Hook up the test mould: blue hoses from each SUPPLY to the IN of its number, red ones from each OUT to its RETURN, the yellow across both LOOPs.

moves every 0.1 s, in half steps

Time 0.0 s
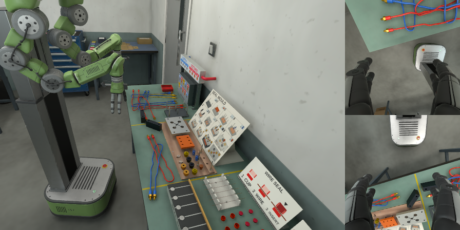C531 R436646501500600500502500600126t518426647i518574647m482574647r482426647e366602475 L405646631500600500498500400126t518574647i518426647m482426647r482574647e361602570

R498500500 L498498500
L498498500 B503503496
B512512486
B523523473
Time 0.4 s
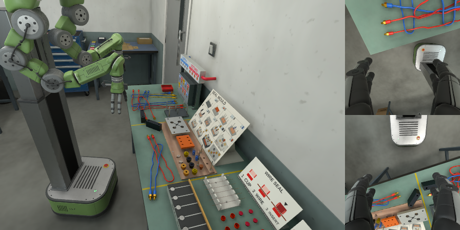C531 R437646500501600500505500600126t518426647i518574647m482574647r482426647e367602476 L410645631501600501495501400126t518574647i518426647m482426647r482574647e364602572

B532531462
B538536456
R512502507 B540538455
B537535459
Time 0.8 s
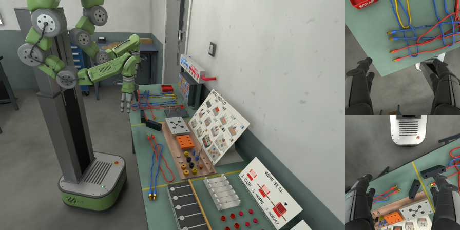C531 R453646504500600500518500598126t518426647i518574647m482574647r482426647e378602488 L443647638500600500482500402126t518574647i518426647m482426647r482574647e387602583

B529528466
B518517477
B507506490
hold
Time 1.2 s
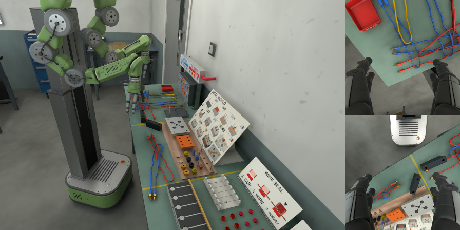C531 R459646504499600500523500597126t518426647i518574647m482574647r482426647e383602493 L457647638499600500476500403126t518574647i518426647m482426647r482574647e400602587

hold
hold
hold
hold
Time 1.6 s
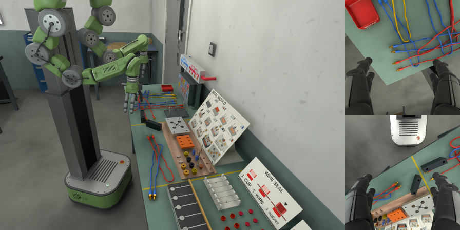C531 R457646503500600500523500597126t518426647i518574647m482574647r482426647e384602493 L454646637500600500477500403126t518574647i518426647m482426647r482574647e400602587

hold
hold
hold
hold
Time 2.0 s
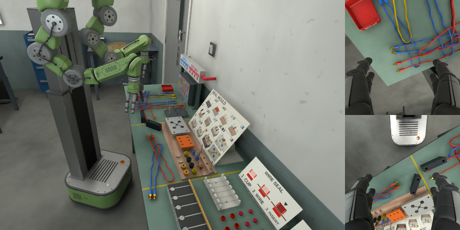C531 R458646504500600500523500597126t518426647i518574647m482574647r482426647e384602493 L455646638500600500477500403126t518574647i518426647m482426647r482574647e400602587

R498498496 L505498508500514500500t500494500i500506500m500506500r500494500
R504500496500502500500 L521502519500528500500t500489500i500511500m500511500r500489500
R508500493500504500500 L527506522500534500500t500488500i500512500m500512500r500488500
R511500489500504500500 L525506522500536500500t500490500i500511500m500511500r500489500
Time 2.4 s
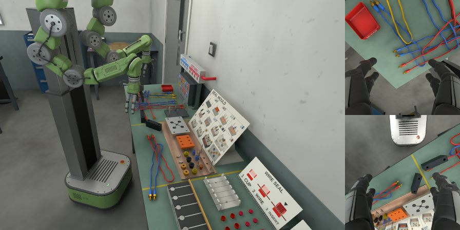C531 R459646502500600500525500597126t518426647i518574647m482574647r482426647e385602493 L459647641500600500457500410109t518563647i518437647m482437647r482563647e404603591

R513500483500506500500 L521504521500536498500t500493500i500511500m500511500r500489500
R515498477500508500500 L519502519500536498500t500495500i500511500m500511500r500489500
R518498471500510500500 L519502519500536498500t500495500i500511500m500511500r500489500
R520498467500512500500 L521502521500536498500t500494500i500511500m500511500r500489500
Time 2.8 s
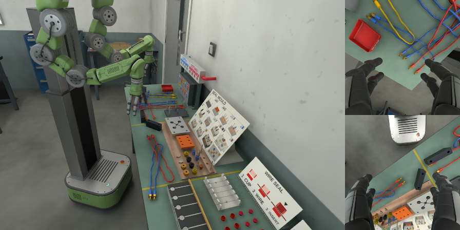C531 R463646497499600500531500595126t518426647i518574647m482574647r482426647e388602493 L464648646501600499434500425089t518555647i518450647m482450647r482550647e409605595

R522500463500512498500 L521504521500536500500t500493500i500511500m500511500r500489500
R525500457498514498500 L521504521500536500500t500492500i500511500m500511500r500489500
R527498452498516500500 L519502521500536500500t500491500i500512500m500512500r500488500
R525498448500516500500 L519502521500536498500t500491500i500512500m500512500r500488500
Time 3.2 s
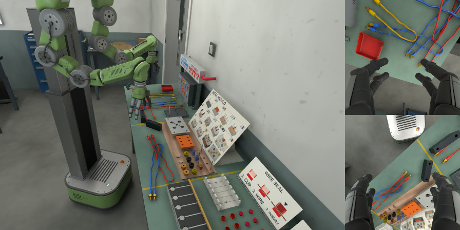C531 R470646487499600500542500591126t518426647i518574647m482574647r482426647e394601492 L469649651500600499416499446066t518545647i518463647m482463647r482537647e414605600

R524498441500516500500e514496493 L519502521500536498500t500491500i500512500m500512500r500488500e523512521
R522498435498518500500 L519502521500536498500t500491500i500512500m500512500r500488500
R516498433500518500500 L519500517500536498500t500488500i500513500m500513500r500487500
R504498432500518498500 L517500513502536500500t500488500i500506500m500506500r500494500
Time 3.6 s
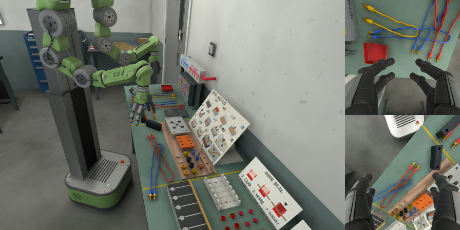C531 R474646473499600501554500584126t518426647i518574647m482574647r482426647e400600488 L474650656500600498404500472040t518533647i518477647m482477647r482523647e419607605

R490500431498520498500 L518502505502536500500t500487500i500506500m500506500r500494500
R480500433498520500500 L518500497500536500500t500493499i500502499m500502499r500498499
R476498432500520500500 L519500489498536500500t500493498i500514496m500514496r500486496
R474498432500522500500 L519498483500536498500t500497500i500501500m500501500r500499500
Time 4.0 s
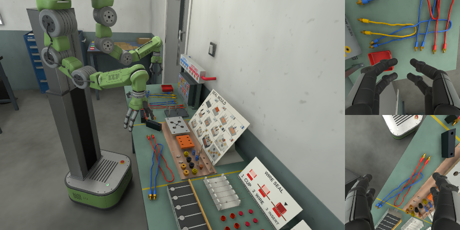C531 R471646458500600501566500575126t518426647i518574647m482574647r482426647e400600485 L479651655500600498400500500022t518522646i518485645m482485645r482515645e422607607

R470500434498522500500 L517498477500536498500t500496499i500505499m500505499r500495499
R468500436498520500500 L518498473500536500500t500489497i500512496m500512496r500488496
R466500438498520500500 L518498471500536500500t500500501i500497501m500497501r500503501
R466498442500520500500 L520498471500536500500t500501502i500494502m500494502r500506502
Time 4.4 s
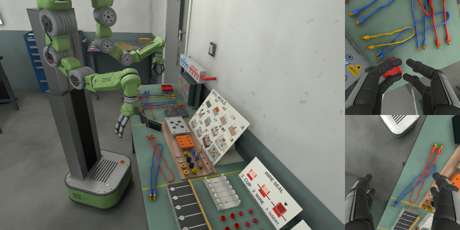C531 R464646444500600500577500563126t518426647i518574647m482574647r482426647e398599481 L483650649499600498404500527012t518517645i518489645m482489645r482511645e424608606

R465498446500518500500 L520498473498536500500t500504502
R463500448498518500500 L518498475498536500500
R463500452498518500500 L518500475500536500500i500498500m500498500r500502500
R465498456500516500500 L520500475500536500500
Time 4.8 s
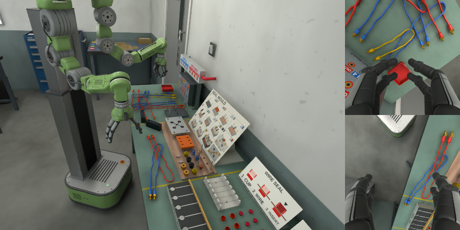C531 R457646434500600500585500553126t518426647i518574647m482574647r482426647e397599479 L487651644499600498413500550022t518519646i518481647m482481647r482519647e426608605

R464498460500514500500 L520498475498536500500
R466500462498514500500 L520498473498536500500
R468500466498512502500 L520498475500536500500
R472498470500512502500 L519498477500536500500
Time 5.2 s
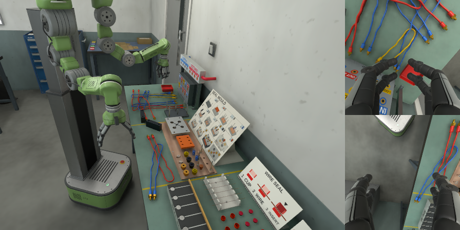C531 R450646425500600500590500543126t518426647i518574647m482574647r482426647e395599477 L493650638498600498433500574022t518519646i518481647m482481647r482519647e428608604

R475498476500510500500 L519498477500536500500
R477500481500508500500 L520500475500538500500
R481500485500506500500 L521498477500536500500
R485498487500506500500 L521498477498534500500
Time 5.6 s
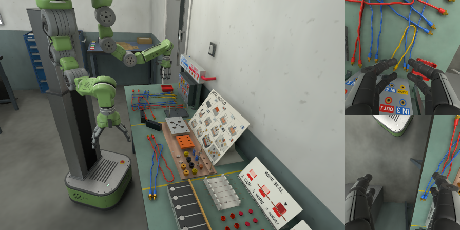C531 R446646421500600501593500538126t518426647i518574647m482574647r482426647e394599476 L498650633497600499457499590022t518519646i518481647m482481647r482519647e431608603

R489498491 L519498479498532500500
R492500495498502500500 L513500483500528500500
L507498490500516500500
hold
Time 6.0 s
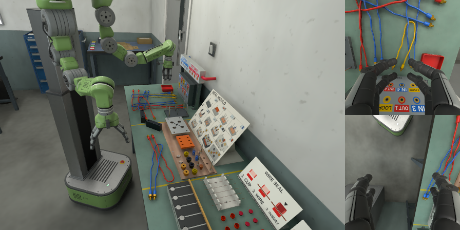C531 R445646420500600500593500536126t518426647i518574647m482574647r482426647e393599476 L501650630496600499472500596022t518519646i518481647m482481647r482519647e434607602

R498498500
hold
hold
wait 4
L498482502
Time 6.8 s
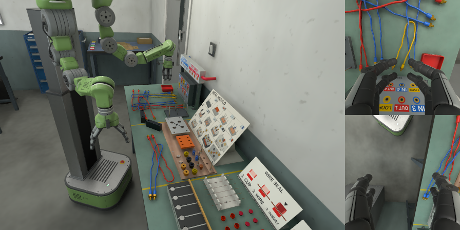C531 R445646420500600500593500536126t518426647i518574647m482574647r482426647e393599475 L501650630496600499472500596022t518519646i518481647m482481647r482519647e434607602

L498472502500502500500
L504492502500506500500
L512522507500512500500
L519552511500516500500e512510505
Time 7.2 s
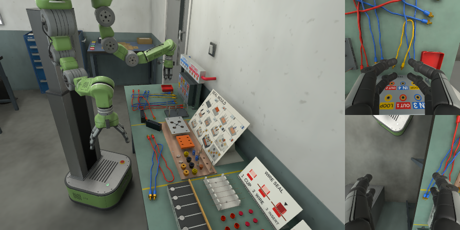C531 R444646420500600500593500536126t518426647i518574647m482574647r482426647e393599475 L503651631496600499478500598022t518519646i518481647m482481647r482519647e436607603

L525572514500520500500
L527584514500522498500
L527586514500522498500
L523580514502522498500
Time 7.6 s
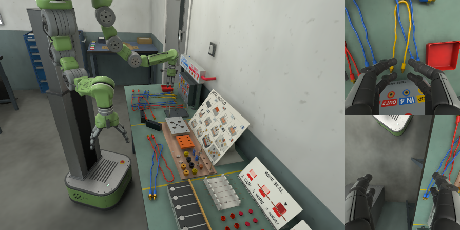C531 R445646420500600500593500536126t518426647i518574647m482574647r482426647e394599475 L509670634495600499494501600022t518519646i518481647m482481647r482519647e440609605

L521570511502520498500
L516552507500514498500
Re504516496 L508532505500508496500e508496503
L502514502
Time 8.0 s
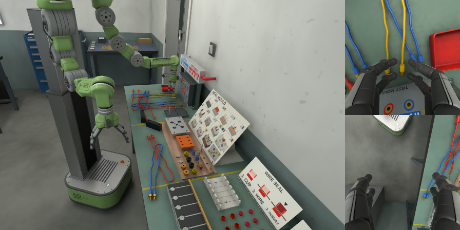C531 R445646420500600500593500536126t518426647i518574647m482574647r482426647e394600475 L512680636496600500503500600022t518519646i518481647m482481647r482519647e444608606

L500502500502502498500
L498498500
hold
L498500500500498500500
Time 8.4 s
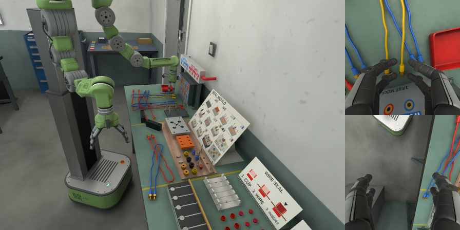C531 R444646420500600500593500536126t518426647i518574647m482574647r482426647e394601475 L512680636496600500504500600022t518519646i518481647m482481647r482519647e444608606

L498512496500492502500
L499524492500484502500
L498530494500486500500
L498530496500492500500
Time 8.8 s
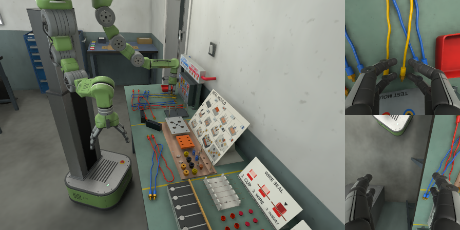C531 R445646420500600500593500536126t518426647i518574647m482574647r482426647e394601475 L512686634495600500495500600022t518519646i518481647m482481647r482519647e445608606

L498526498500496500500
L498520500
L496512500
hold
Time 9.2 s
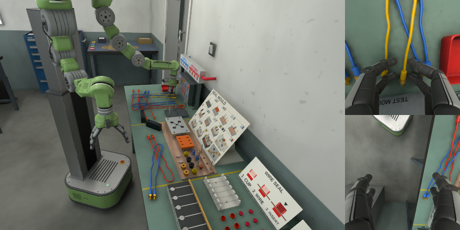C531 R444646420500600500593500536126t518426647i518574647m482574647r482426647e394601475 L512689634495600500494500600022t518519646i518481647m482481646r482519646e446607607

hold
hold
L498506500
L498508500r500501501
hold
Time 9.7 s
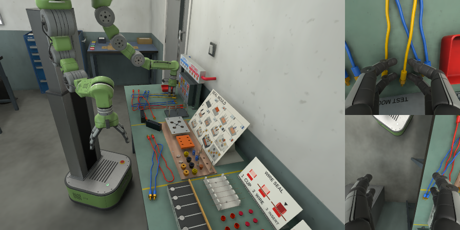C531 R444646419500600500593500536126t518426647i518574647m482574647r482426647e394601475 L512689634496600500494500600022t518519646i518481647m482481646r482519646e446607607

Lm500500501
hold
Lm500499501
Lr500502501
L498506500498500504500
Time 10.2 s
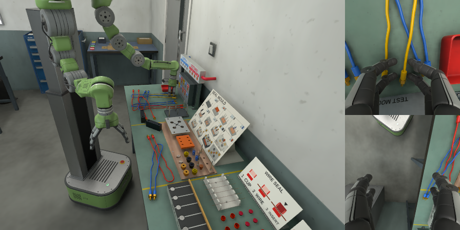C531 R444646419500600500593500536126t518426647i518574647m482574647r482426647e394601475 L512689634496600500494500600022t518519646i518481647m482481646r482519646e446608607

L498498496499502508500
L499492490499506510500m500499501
L499494480499510508500m500499501r500501501
L498494472500512502500
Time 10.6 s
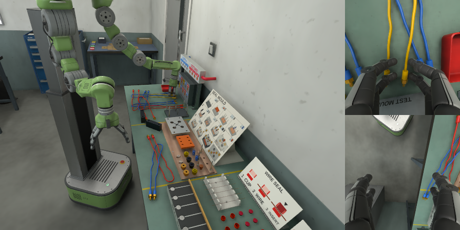C531 R445646420500600500593500536126t518426647i518574647m482574647r482426647e394601475 L513688632490600500498500600022t518519646i518481647m482481647r482521647e448606606

L494496470500512500500r500499500
L496496472500512500500r500498499
L498498474500512500500m500500499
L497502480500508500500
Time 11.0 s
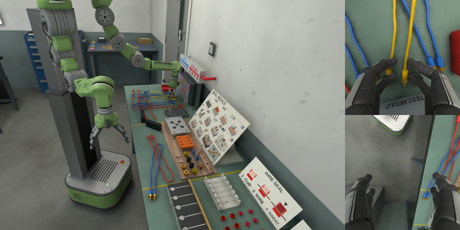C531 R444646420500600500593500536126t518426647i518574647m482574647r482426647e394601475 L512688627490600501506500600022t518519646i518481647m482481647r482520647e447608603

L499502490500504500500
Lm500497501
Lm500496502
Lm500495502
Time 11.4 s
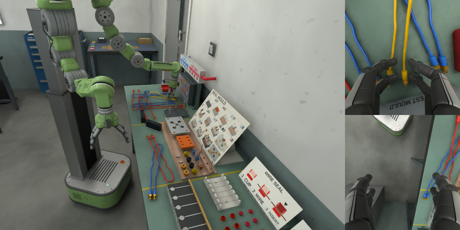C531 R445646420500600500593500536126t518426647i518574647m482574647r482426647e394601475 L512688625490600501509500600022t518519646i518481647m482484645r482519647e446608602

L498494500t500497500i500504500m500500501r500496500
L498482500t500496499i500507498m500504499r500493498
L494468504500498498500t500487495i500520492m500519492r500480492
L477462515500490498500t500478489i500531483m500532483r500468483
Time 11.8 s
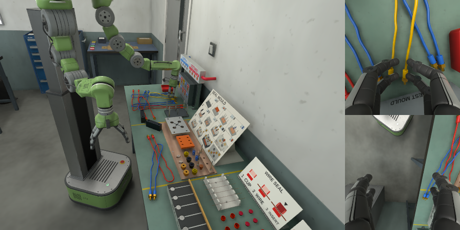C531 R445646420500600500593500536126t518426647i518574647m482574647r482426647e394601475 L512684625491600501508500600010t518514645i518488645m482488645r482512645e445609602

L460464526498480498500t500503501i500496502m500496502r500504502
L452476533498474496500t500505503i500494504m500495503r500504503
L448490537500472496500t500507504i500489506m500490505r500509505
L445498539500470498500m500494502
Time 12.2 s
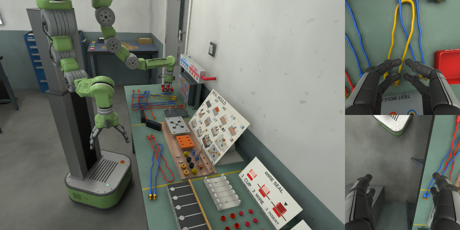C531 R444646420500600500593500536126t518426647i518574647m482574647r482426647e394601475 L502679632494600499490500600008t518513646i518490645m482489645r482511645e435612603

L445504539500470498500t500501501m500497502
L450512537502472498500
L456518531502476498500
L467516522500484498500
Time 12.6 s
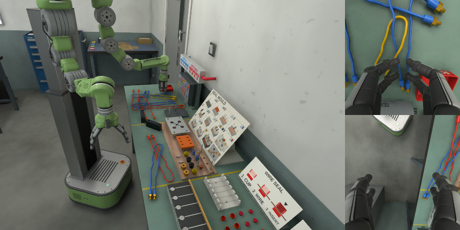C531 R445646420500600500593500536126t518426647i518574647m482574647r482426647e394601475 L492681639496600499470500595013t518515647i518486647m482486647r482514647e427615603

L477512513500490500500
L490504507
hold
hold
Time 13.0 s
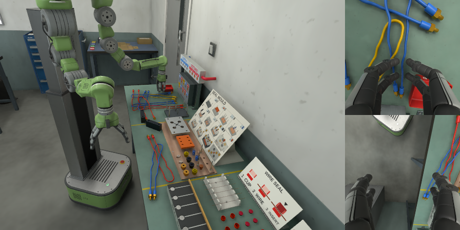C531 R445646420500600500593500536126t518426647i518574647m482574647r482426647e394601475 L489683641496600498465500594013t518515647i518486647m482486647r482514647e425615603

L498514500500498500500
L498528502500496500500
L498532502500496500500
L498526502
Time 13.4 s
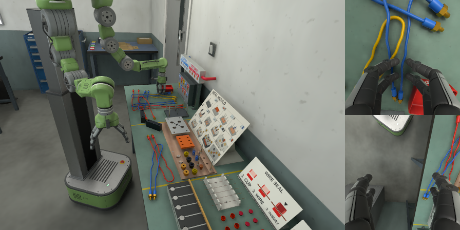C531 R445646420500600500593500536126t518426647i518574647m482574647r482426647e394601475 L489687642496600498464500593013t518514647i518486647m482486647r482514647e426616603

L498516500
Lm500499500r500501500
L496508500500500500500
hold
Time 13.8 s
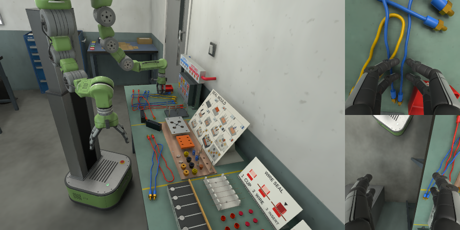C531 R444646419500600500593500536126t518426647i518574647m482574647r482426647e394601475 L489689642497600499463500593013t518515647i518486647m482486646r482514646e426616603

hold
Lt500497500i500503500m500501501r500499501
Lt500495500i500505500m500503501r500497501
Lt500495500i500505500
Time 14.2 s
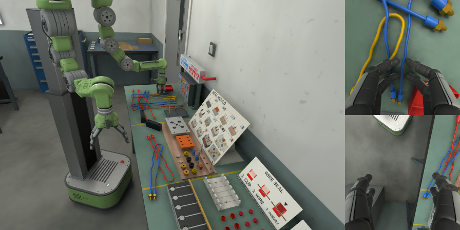C531 R444646419500600500593500536126t518426647i518574647m482574647r482426647e394601475 L489689642497600499463500593009t518512647i518488647m482486646r482514646e425616603

Lt500495500i500506500m500505500r500495500
Lt500495500i500506500m500505500r500495500
Lt500495500i500506500m500505500r500495500
L496508498498502502500t500495500i500506500m500505500r500495500
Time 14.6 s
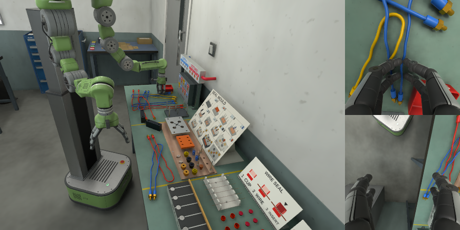C531 R444646419500600500593500536126t518426647i518574647m482574647r482426647e394601475 L489689642498600499463500593000t518508647i518492648m482489647r482510647e425616603

L499508492500512502500t500493499i500507499m500505500r500495500
L499508486500522502500t500498499i500507499m500506500r500495500
L501508480498526502500i500504498m500506499r500493499
L502510474498528502500m500507499
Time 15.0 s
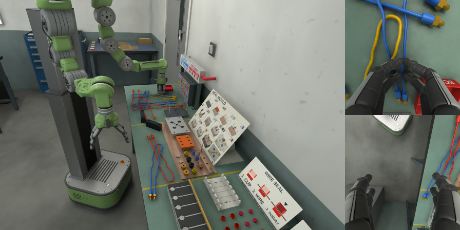C531 R444646420500600500593500536126t518426647i518574647m482574647r482426647e394601475 L490689640497600500476500597000t519509648i518494649m482493648r482509648e426616603

L502510476498528502500m500507499r500492499
L499510480498524502500t500493497i500509496m500507497r500492497
L497510486498514502500t500488494i500517492m500514492r500484492
Lt500483492i500524488m500521488r500476488
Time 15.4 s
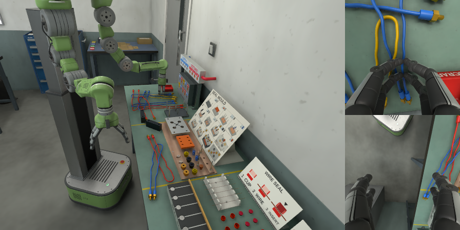C531 R444646420500600500593500536126t518426647i518574647m482574647r482426647e394601475 L491689637497600501491499600000t519508647i518494648m482495648r482509648e425616601

Lt500483492i500525487m500521488r500476488
Lm500521488r500476488
hold
L497508490498504502500
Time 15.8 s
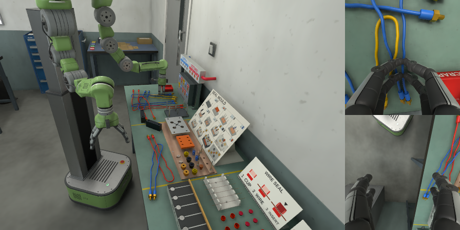C531 R444646420500600500593500536126t518426647i518574647m482574647r482426647e394601475 L491689637497600500492499600000t519506647i518495648m482495647r482509647e425616601

L501508480498508502500
L504508474498512502500
L504508474498512502500
L501508478498508502500
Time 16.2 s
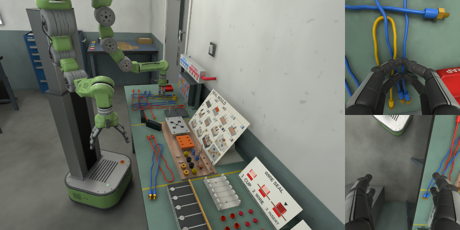C531 R444646420500600500593500536126t518426647i518574647m482574647r482426647e394601475 L492689633497600501499499600000t519506647i518495648m482495647r482509647e425617600

hold
hold
hold
L500500500500500500500
hold
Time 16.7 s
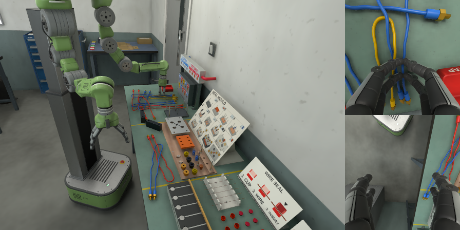C531 R444646420500600500593500536126t518426647i518574647m482574647r482426647e394601475 L492689632497600500499500600000t519506647i518495648m482495647r482509647e425617600

hold
L498500500
hold
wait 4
Lt500487493i500521488m500519489r500479489
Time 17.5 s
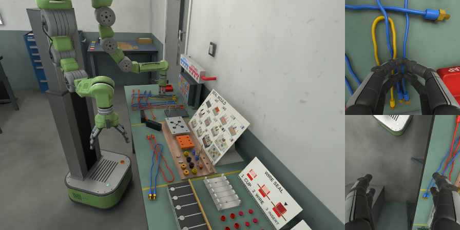C531 R444646420500600500593500536126t518426647i518574647m482574647r482426647e394601475 L492689632497600501499499600000t519506647i518495648m482495647r482508647e425617600

Lt500496496i500509493m500507494r500490494
Lt500508499i500493498m500493498r500505498
Lt500512500i500486499m500487500r500511500
Lt500513500i500484500m500486500r500512500
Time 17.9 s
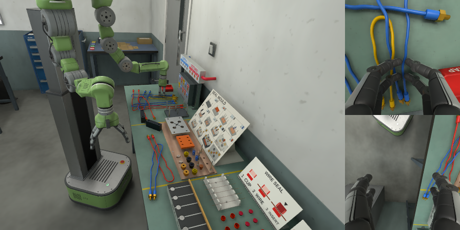C531 R445646420500600500593500536126t518426647i518574647m482574647r482426647e394601475 L492689632497600500499500600010t519515646i518489646m482488646r482514646e425617600

Lt500508501i500488501m500487501r500509501
L498498500t500502500i500495500m500491500r500503500
Lm500494501
Lm500498501
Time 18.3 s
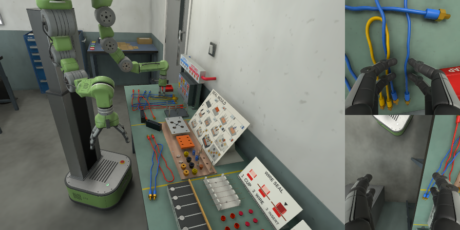C531 R445646420500600500593500536126t518426647i518574647m482574647r482426647e394601475 L492689632497600500499499600023t519520646i518481646m482478646r482520647e425617600

Lm500502500
Lm500503500
Lm500503500
hold
L500498500
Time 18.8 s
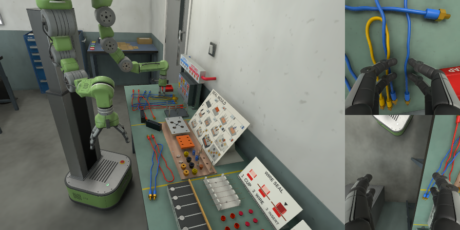C531 R445646420500600500593500536126t518426647i518574647m482574647r482426647e394601475 L492689632497600500499499600022t519519646i518481646m482480647r482519647e425617600

L498490498500502502500
L498478496
L504464494
L517454491498500500500
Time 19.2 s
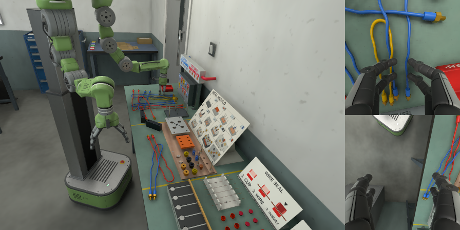C531 R445646420500600500593500536126t518426647i518574647m482574647r482426647e394601475 L493684631496600501500499600022t519519646i518481646m482481647r482519647e425616599

L543466487
L569488482
L579502479500500502500
L576504479
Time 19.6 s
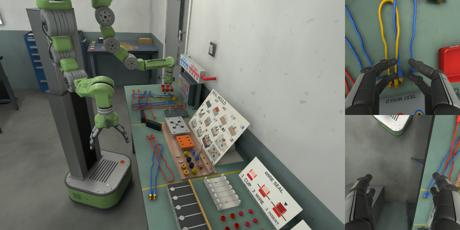C531 R444646420500600500593500536126t518426647i518574647m482574647r482426647e394601475 L506681628495600500500500600022t519519646i518481646m482481647r482519647e437611602

L557504484
L535502490
L514500495
hold
